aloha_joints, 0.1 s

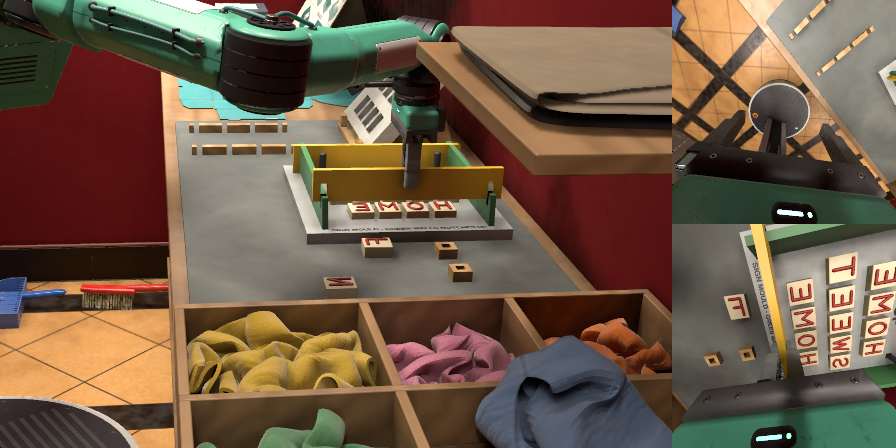R joints 67 79 -72 101 -95 85 -129, 514 -519 101, 1 1 -100, 48 88 2, 9. L joints 103 33 -79 132 110 -95 111, 359 83 284, 0 0 -100, 17 -99 0, 110. Torso joints 611. Base. Camera -551 -1678 636, 58 73 -37, 79 -61 4
[1.791, 0.568, -1.385, 2.301, 1.913, -1.666, 1.934, 1.00, 1.164, 1.383, -1.260, 1.771, -1.655, 1.480, -2.259, 0.08, 0.611, 0.000, 0.000, 0.000]

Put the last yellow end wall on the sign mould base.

[1.791, 0.568, -1.385, 2.300, 1.913, -1.666, 1.934, 1.00, 1.152, 1.383, -1.264, 1.759, -1.647, 1.459, -2.281, 0.00, 0.611, 0.000, 0.000, 0.000]
